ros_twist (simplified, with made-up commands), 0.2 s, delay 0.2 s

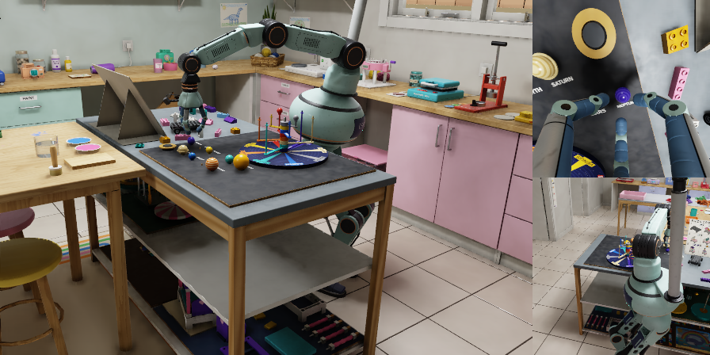R -463 -544 832, 0 1 -100, -24 97 1, 40, tips 0 -28 146, 24 14 147, -24 14 147. Base. Camera 638 -2156 1331, -41 85 -34, 90 44 2

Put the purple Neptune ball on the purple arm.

twist: {linear: {x: 0.000, y: 0.000, z: -0.025}, angular: {x: 0.00, y: 0.00, z: 0.00}}
gripper: {position: 0.040}
thumb: {thumb_x: 0.000, thumb_y: 0.000, thumb_z: 0.000}
index: {index_x: 0.000, index_y: 0.000, index_z: 0.000}
middle: {middle_x: 0.000, middle_y: 0.000, middle_z: 0.000}
cmd_vel: {linear: {x: 0.000, y: 0.000}, angular: {z: 0.00}}
